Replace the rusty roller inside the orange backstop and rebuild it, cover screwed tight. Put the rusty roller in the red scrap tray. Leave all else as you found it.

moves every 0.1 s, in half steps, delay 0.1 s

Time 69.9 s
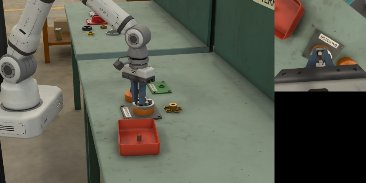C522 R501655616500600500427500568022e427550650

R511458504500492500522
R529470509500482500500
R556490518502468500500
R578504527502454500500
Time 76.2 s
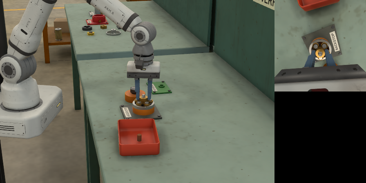C522 R505654621500600500400500508029e429551652

hold
hold
hold
R500490500
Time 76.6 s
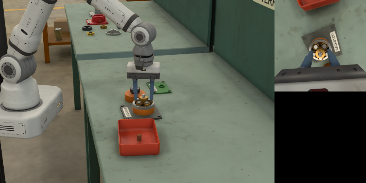C522 R505655621500600500400500508044e429551652

R500476500
R497464504
R496462511
R492468533500498500508
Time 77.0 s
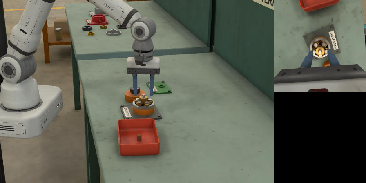C522 R505650621500600500400500508044e427550652

R484478566500496500500
R477490591500496500500
R473500601500496500500
R477510593502496500500
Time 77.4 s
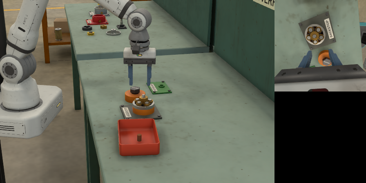C522 R502646636500600500400500505052e421547658

R481518580502496500500
R485522556
R492522533500498500500
R495514513
